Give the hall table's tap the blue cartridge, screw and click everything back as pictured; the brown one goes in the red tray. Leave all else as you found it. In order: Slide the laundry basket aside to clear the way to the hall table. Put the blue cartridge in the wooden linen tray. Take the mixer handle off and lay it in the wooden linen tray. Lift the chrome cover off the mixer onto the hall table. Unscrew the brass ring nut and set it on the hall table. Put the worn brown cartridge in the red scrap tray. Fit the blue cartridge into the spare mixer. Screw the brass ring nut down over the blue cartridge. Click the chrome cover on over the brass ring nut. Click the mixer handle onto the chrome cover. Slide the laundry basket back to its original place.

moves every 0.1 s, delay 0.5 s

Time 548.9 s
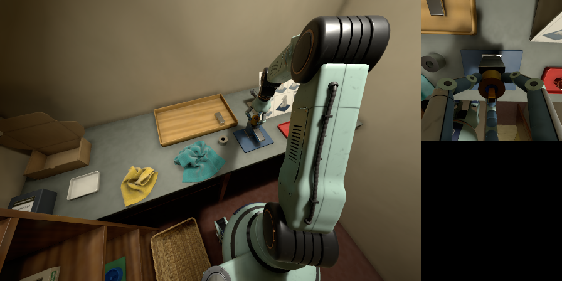C556 R559646386500600500597500477040t500472646i524514646m475514646e551530319 E482556

R500495500500532500500i482490491
R500496500500512500500
hold
hold
R500497500t500513495i486492494m514489494
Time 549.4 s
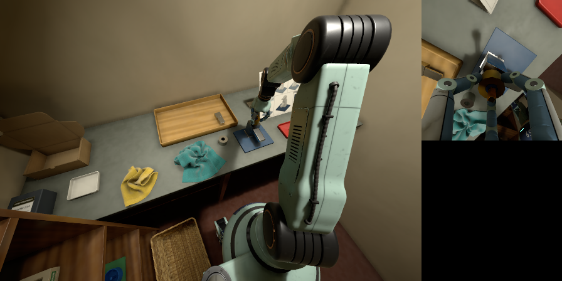C556 R559646386500600500529500404041t500472646i524514646m475514646e551530318 E482556

R500498500t500504498i495497498m505496498
R500499500t500499500i501500500m499500500
R500499500500496500500t500497500i503501500m498501500
R500498500500477500500t500495500i504502500m496502500
R500498499500456500500t500493500i506503500m495503500
R500499499500446500500t500495500m496503500
R499500499500445500500m498502500
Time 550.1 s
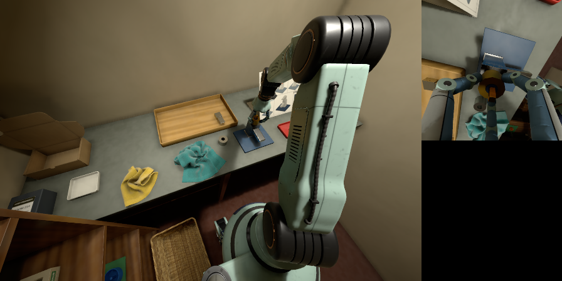C556 R559646386500600500510500401042t500471646i525515646m474515647e551530318 E482556

R499501500500445499500
R500501500500445499500
R500500500500444500500
R500500500499445500500
R500501500499445500500
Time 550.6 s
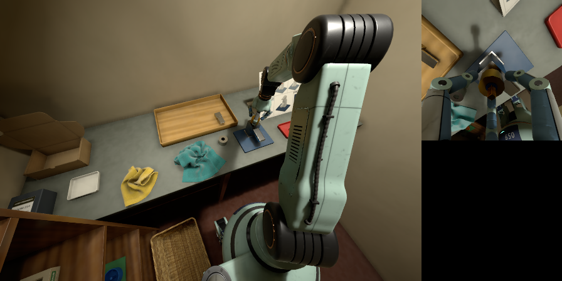C556 R559645386500600500568500427056t500464646i531518646m468518647e551529318 E482556

R500501500500444500500
R500500500500444500500
R500500500500444500500
R500500500500444500500
R500500500500445500500
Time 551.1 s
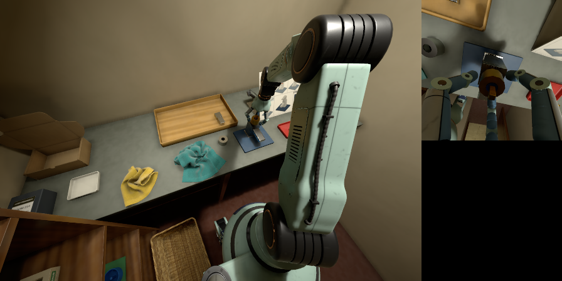C556 R559646386500600500598500522057t500463646i532518646m468518647e551529318 E482556

R500500500500445499500
R500501500500444499500
R500501500499444500500
R500500500499445500500
R500500500500445500500
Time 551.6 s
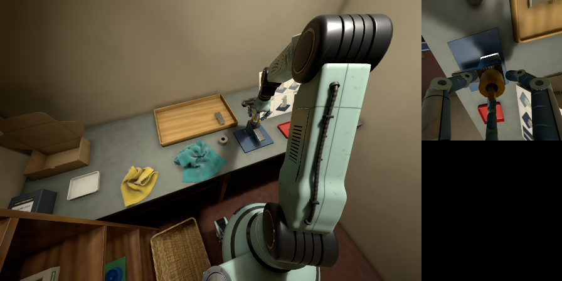C556 R559646386500600500530500595057t500463646i532518646m468518647e551529318 E482556

R500500500500445500500
R500500500500445499500
R500500500500445499500
R499500500500445500500
R500501500500445500500
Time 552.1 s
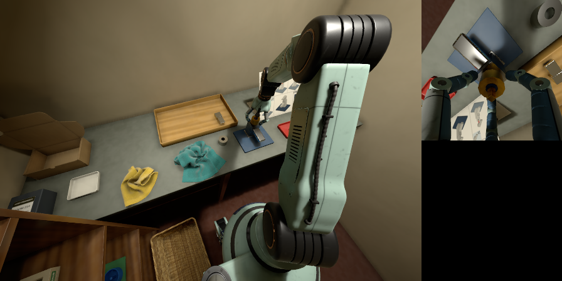C556 R559646386500600500432500574057t500463646i532518646m468518647e551530318 E482556

R500501500500445500500
R500500500500445499500t500505500i496498500m505497500
R500500500500445499500
R500500500500448500500t500505500i496498500
R500500500500468500500t500504500i496498500m505497500
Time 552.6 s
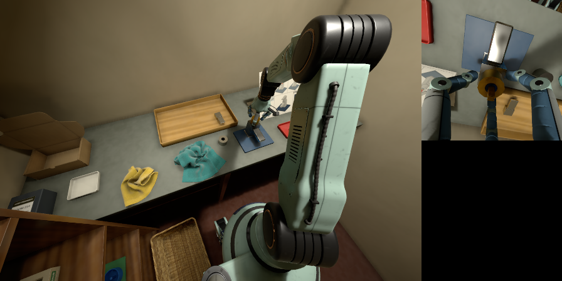C556 R559646386500600500402500479057t500463646i532518646m468518647e551530318 E482556

R500500500500489500500t500504500i496498500m505497500
Rt500505500i496498500m505497500
Rt500502499i497498499m504498498
R500500500500504500500t500509497i490494496m512493495
R500501500500523500500t500515494i482489492m519489491
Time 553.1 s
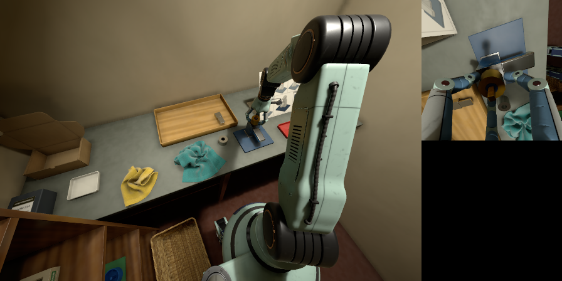C556 R559646386500600500463500407047t500469646i528516646m473516647e551530318 E482556

R500500500500544500500t500517494i480489491m521488490
R500500499500554500500t500516494
R500500499500556500500i480490491
R500500499500556501500
R500500499500556501500m520488490
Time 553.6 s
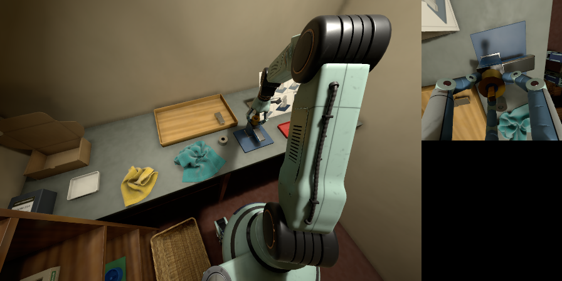C556 R559646386500600500461500408042t500471646i526514646m476514647e551530318 E482556

R500500499500556500500
R500500499500555500500
R499500499500556501500
R499500499500556501500
R499500499500556500500
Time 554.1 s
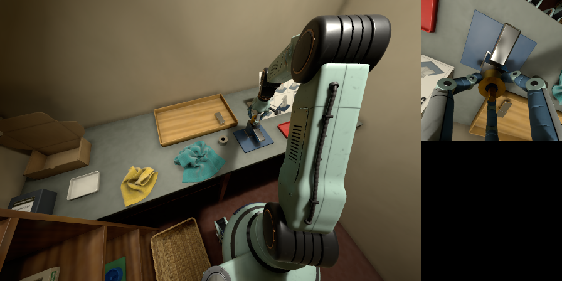C556 R559646386500600500401500484041t500472646i525514646m476514646e551530318 E482556

R499500499500556500500
R499500499500556501500
R499500499500556501500
R499500500500555500500
R499500500501556500500
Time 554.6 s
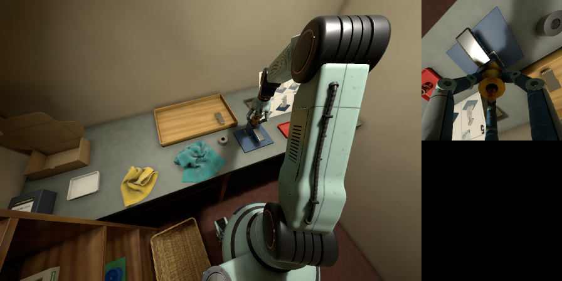C556 R559647386500600500437500577041t500472646i525514646m476514646e551530318 E482556

R499500500501556500500
R499500500500555500500i480491491
R499500500500556501500
R499500500501556500500
R499500500501556500500
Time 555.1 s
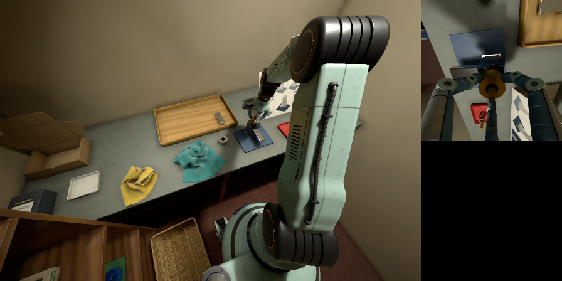C556 R559647386500600500535500593041t500472646i525514646m476514646e551530319 E482556

R500500500500556500500
R500500500500556500500
R500500500501555500500
R500500500501556500500
R500500500500556500500t500511496i484492494m516490493
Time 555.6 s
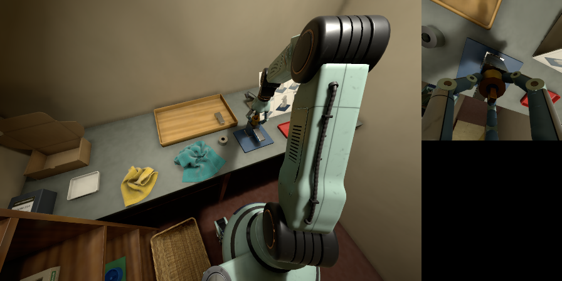C556 R559647386500600500599500517041t500472646i525515646m476514646e551530319 E482556

R500500500500556500500t500504498i495497498m505497498
R500500500500552500500t500499500i501501500m499501500
R500500500500532500500t500497500i502502500m497502500
R500500500500512500500t500496500i504503500m496502500
Rt500494500i505504500m493503500
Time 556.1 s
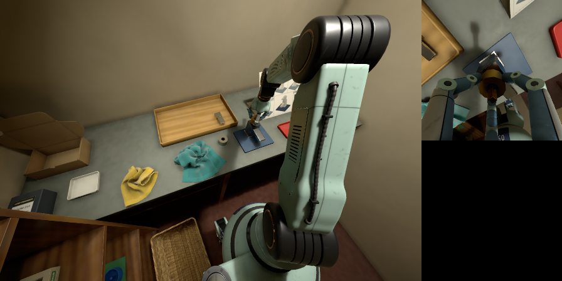C556 R559647386500600500564500423041t500472646i525515646m476514646e551530319 E482556

Ri504502500m495502500
R500500500500495500500i502501500
R500500500500476500500
R500500500500456500500
R500500500500447500500
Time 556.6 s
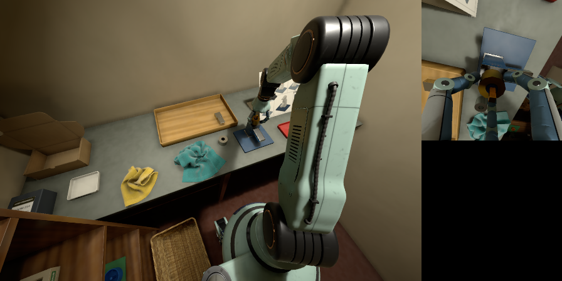C556 R559647386500600500507500400049t500468646i529517646m472516647e551530319 E482556

R500500500500445500500
R500500500500444500500
R500500500500444500500
R500500500500444500500
R500500500500444499500
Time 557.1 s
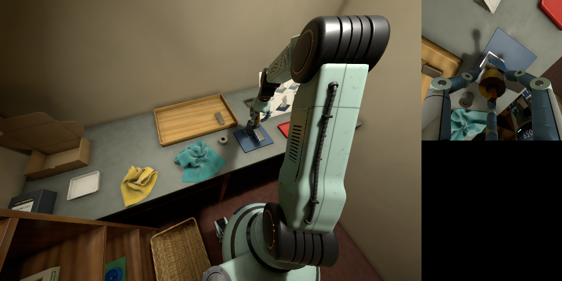C556 R559647386500600500550500413057t500464646i532518646m468518647e551530319 E482556

R500500500500444499500
R500500500500444500500
R500500500499444500500
R500500500499445500500
R500500500500444500500
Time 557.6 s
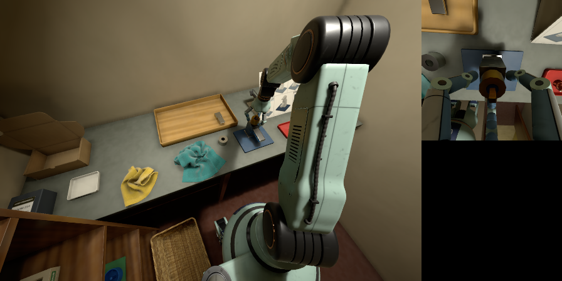C556 R559647386500600500600500500057t500464646i532518646m468518647e551530319 E482556

R501500500500445500500
R500500500500444500500
R500500500500444500500
R500500500500444499500
R500500500500445499500
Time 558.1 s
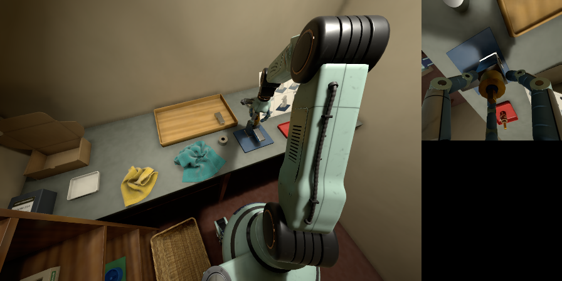C556 R559647386500600500550500586057t500464646i532518646m468518647e551530319 E482556

R500500500499445500500
R500500500499444500500
R500500500500444500500
R500500500500445500500
R500500500500445499500
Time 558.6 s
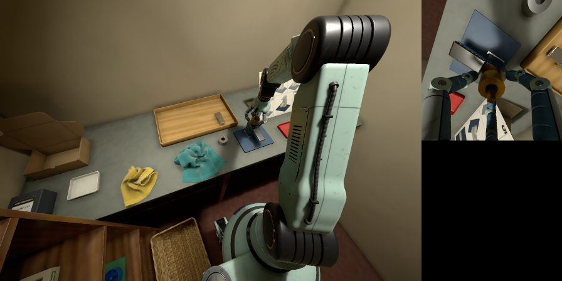C556 R559647386500600500450500587057t500464646i532518646m468518647e551530318 E482556

R500500500500445499500
R500500500500444500500
R500500500500444500500t500504500i496498500m504498500
R500500500500445500500
R500500500500448500500t500504500i496498500m504498500
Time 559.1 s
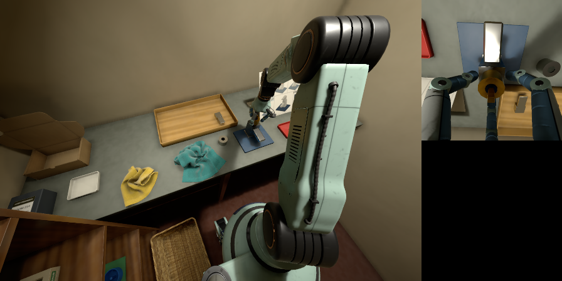C556 R559647386500600500400500500057t500464646i532518646m468518647e551530319 E482556

R500500500500467500500t500504500i496498500m504498500
Rt500504500i497498500m504498500
Rt500504500i497498500m504498500
R500500500500500500500t500499500i501500500m504497500
Rt500503499i496497499m505497498
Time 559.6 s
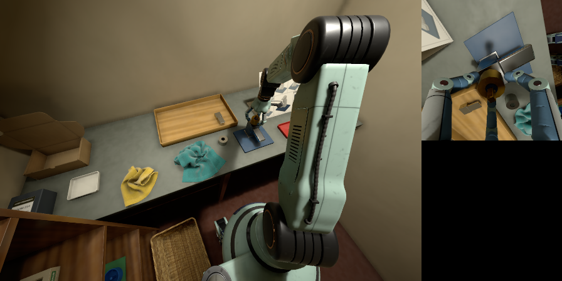C556 R559647386500600500449500414050t500467646i529517646m471516647e551530319 E482556

R500500500500504500500t500510497i487492496m512493495
R500500500500523500500t500517494i480488491m519489491
R500500500500544500500i480488490m519489490
R500500500500554500500t500516494i480489491
R500500500500556500500
R500499499500556500500m518489491
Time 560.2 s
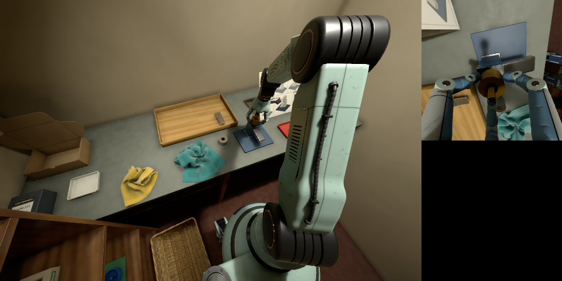C556 R559647386500600500467500406044t500470646i527516646m475514647e551530319 E482556

R500499499500556500500
R500500499500556501500
R500500499500556501500
R500499499500556500500
R500499499500556500500
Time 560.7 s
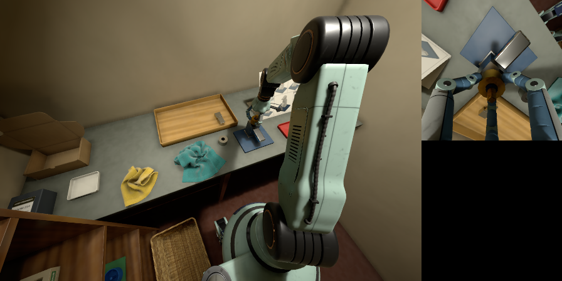C556 R559647386500600500411500454041t500471646i525514646m477514646e551530319 E482556

R500500499501555500500
R499500499501556500500
R499499499500556501500
R499499499500556501500
R499500499500556500500i482487491m519488491
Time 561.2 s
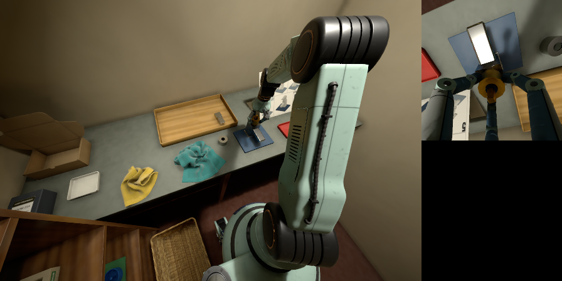C556 R559647386500600500416500554041t500471646i524515646m476514646e551530319 E482556

R499500500500555500500
R499499500501557500500
R499499500501556500500
R499500500500555500500
R499500500500555500500
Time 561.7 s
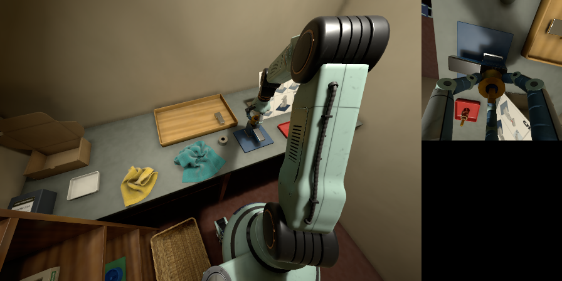C556 R559647386500600500505500600041t500472646i524515646m476514646e551530319 E482556

R499499500501556500500
R499499500501556500500
R499500500501556500500
R499500500500556500500
R499499500500556500500
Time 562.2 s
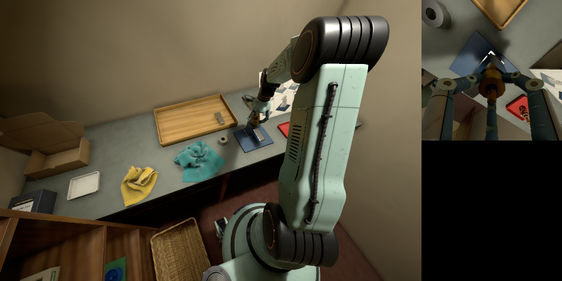C556 R559647386500600500589500546041t500472646i525515646m476514646e551530319 E482556

R500500500500556500500t500512496i485490494m514491494
R500500500501555500500t500504498i495497498m505497498
R500499500501552500500t500499500i501501500m499500500
R500500500500533500500t500497500i502502500m497501500
R500500500500512500500t500496500i504503500m496502500
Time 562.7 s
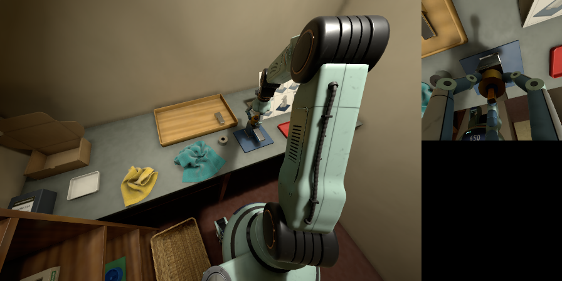C556 R559647386500600500584500446041t500472646i525515646m477514646e551530319 E482556

Rt500494500i505503500m493504500
Ri504502500m495503500
R500500500500499500500
R500500500499483500500
R500500500499461500500
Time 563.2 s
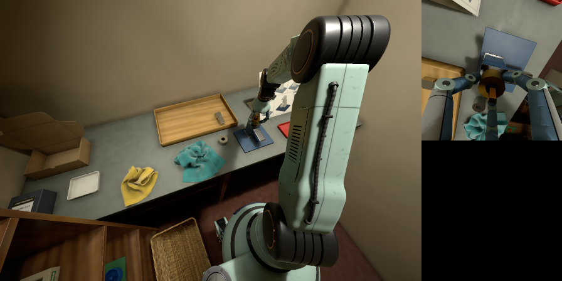C556 R559647386500600500510500400045t500469646i527516646m475515646e551530319 E482556

R500500500500448500500
R500500500500444500500
R500500500500444500500
R500500501500445500500
R500500500500444500500
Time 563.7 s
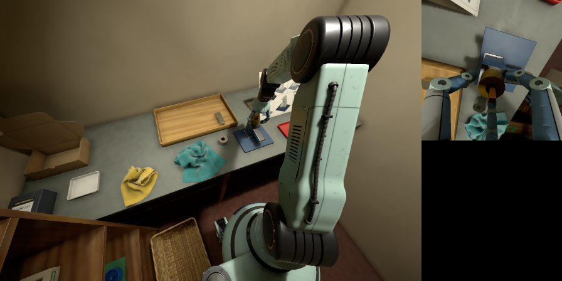C556 R559647386500600500518500402057t500463646i532518646m469518646e551530319 E482556

R500500500500444500500
R500500500500444500500
R500500500500445500500
R500500500500445500500
R500500500500445499500
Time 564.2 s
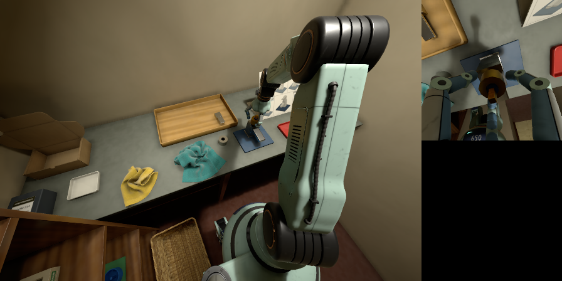C556 R559647386500600500593500463057t500463646i532518646m469518646e551530319 E482556

R500500500500445499500
R500500500499444500500
R500500500499444500500
R500500500500445500500
R500500500500444500500
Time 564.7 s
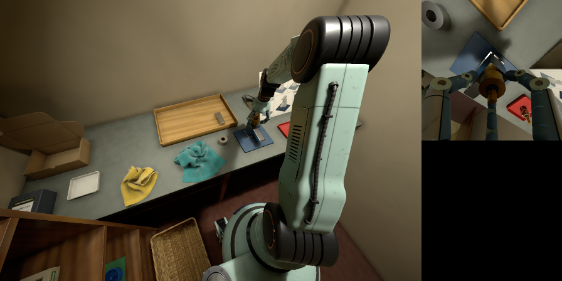C556 R559647386500600500578500562057t500463646i532518646m469518646e551530319 E482556

R500500500500445499500
R500500500500444499500
R500500500500444500500
R500500500499444500500
R500500500500445499500
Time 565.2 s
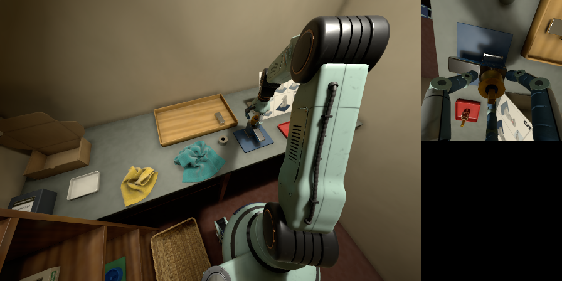C556 R559647386500600500485500599057t500463646i532518646m469518646e551530319 E482556

R500500500500445500500
R500500500500445500500
R500500500500444500500
R500500500500444499500t500502500i498499500m501499500
R500500500500444499500t500504500i496498500m504497500
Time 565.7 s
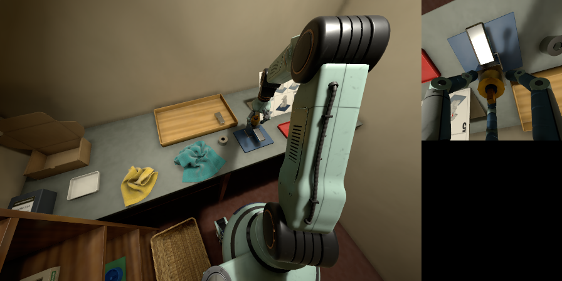C556 R559647386500600500407500536057t500463646i532518646m469518646e551530319 E482556

R500500500500446500500t500504500
R500500500500462500500t500504500i496498500m504498500
R500500500500483500500t500504500i496498500m504498500
Rt500504500i496497500m504498500
Rt500499500i496497500m504498500
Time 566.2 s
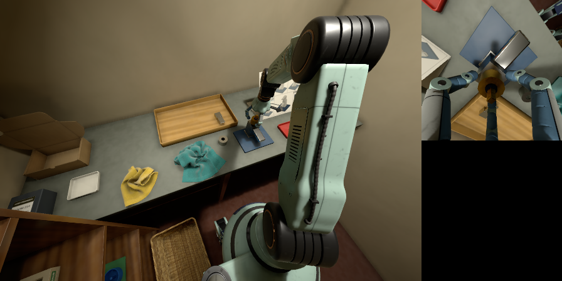C556 R559647386500600500422500437057t500464646i531518646m469518646e551530319 E482556

R500500500500501500500t500501500i499499500m500499500
R500500500500515500500t500507498i492495497m507495497
R500500500500535500500t500514496i485491494m514492494
R500500500500547500500t500515495i481490492m517490492
R500500500500550500500i482491492
